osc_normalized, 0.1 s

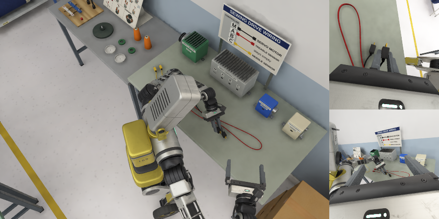R 296 -309 438, 44 89 -14, 89 -45 -6, 110. L 364 11 73, 6 -68 -73, -98 -18 10, 17. Base. Camera -35 -541 1451, 10 48 -87, 95 -29 -5

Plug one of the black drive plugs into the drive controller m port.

[0.000, 0.000, 0.000, 0.000, 0.000, 0.000, -1.00, 0.019, 0.098, 0.076, -0.152, 0.085, 0.092, 0.99, 0.000, 0.000, 0.000]
